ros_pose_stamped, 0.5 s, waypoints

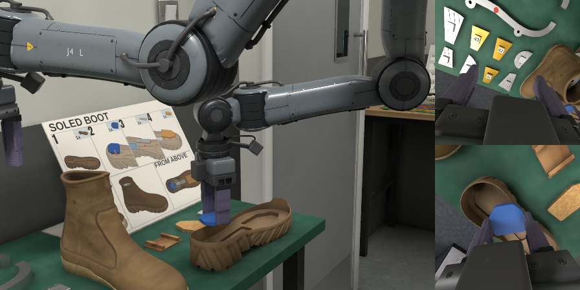R 370 -146 90, 0 0 -100, 72 -69 0, 53. L 612 192 262, 0 0 -100, 0 -100 0, 94. Base. Camera -3 812 473, 35 -91 -23, -94 -35 -2
right_pose: {position: {x: 0.3703, y: -0.1455, z: 0.0900}, orientation: {x: 0.920, y: 0.391, z: 0.000, w: 0.001}}
right_gripper: {position: 0.0526}
left_pose: {position: {x: 0.6122, y: 0.1920, z: 0.2616}, orientation: {x: -1.000, y: 0.000, z: 0.000, w: 0.000}}
left_gripper: {position: 0.0940}
base: {forward: 0.0000, left: 0.0000, turn_left: 0.000}

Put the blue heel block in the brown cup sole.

right_pose: {position: {x: 0.3639, y: -0.1116, z: 0.0860}, orientation: {x: 0.796, y: 0.605, z: 0.001, w: 0.000}}
right_gripper: {position: 0.0425}
base: {forward: -0.0002, left: -0.0001, turn_left: 0.000}
